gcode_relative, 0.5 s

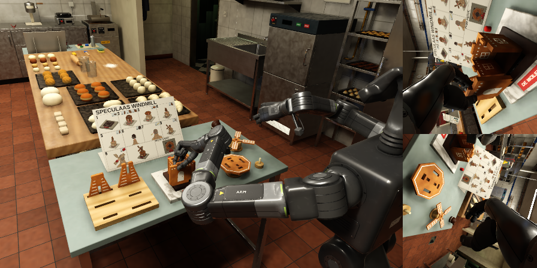R 498 -40 298, 63 -51 -58, 52 84 -17, 38, tips 15 20 124, 24 73 125, 7 73 125, -10 40 66, -21 39 60. L 552 358 154, 0 67 -74, -100 0 0, 5, tips 15 -35 125, 24 -54 126, 7 -55 125, -10 -42 56, -22 -42 51. Base. Camera -274 781 812, 74 -47 -48, -52 -85 4

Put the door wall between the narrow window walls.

T1 G91 G1 X0.3 Y-0.4 Z-0.2 A0.0 B0.0 C0.0 S37.4
T2 G91 G1 X18.7 Y-35.0 Z-13.2 A0.0 B0.0 C0.0 S0.0
